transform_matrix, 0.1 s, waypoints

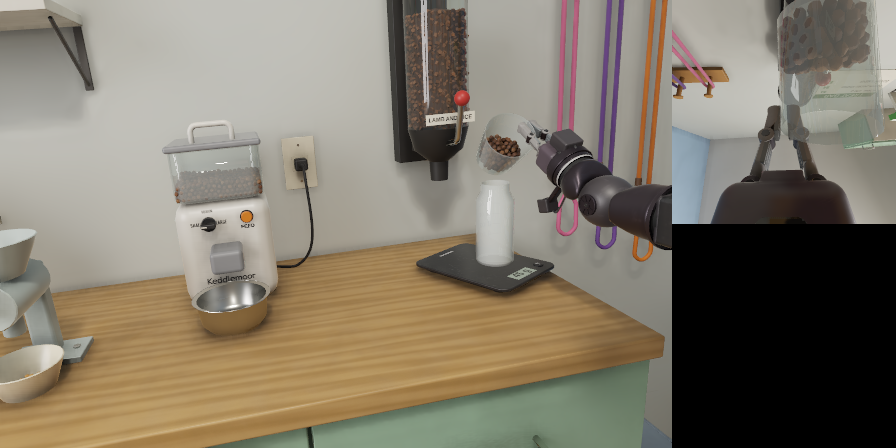R 511 584 283, 54 69 48, -74 66 -11, 6. Camera -370 373 378, 79 56 -27, 56 -83 -8
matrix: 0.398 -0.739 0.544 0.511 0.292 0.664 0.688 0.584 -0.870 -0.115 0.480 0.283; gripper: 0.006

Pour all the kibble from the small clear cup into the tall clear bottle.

matrix: 0.471 -0.668 0.576 0.585 0.190 0.715 0.673 0.595 -0.862 -0.208 0.463 0.280; gripper: 0.000
